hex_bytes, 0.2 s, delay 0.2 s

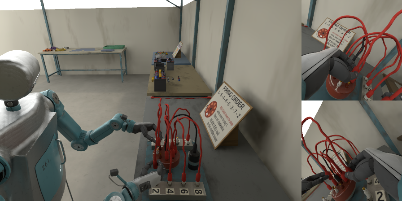R 9 540 573, 23 9 97, 96 -16 -21, 12, tips 15 31 125, 21 59 125, 4 58 125. L 24 522 707, 58 34 -74, -79 2 -61, 12, tips 16 -31 124, 21 -59 126, 5 -58 125. Base. Camera 699, -1 41 91, 100 2 0

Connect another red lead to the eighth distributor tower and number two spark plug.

800800800800800800FF280080080080080080080080080080580780E800800800FFF800800800800800800800800800800800800
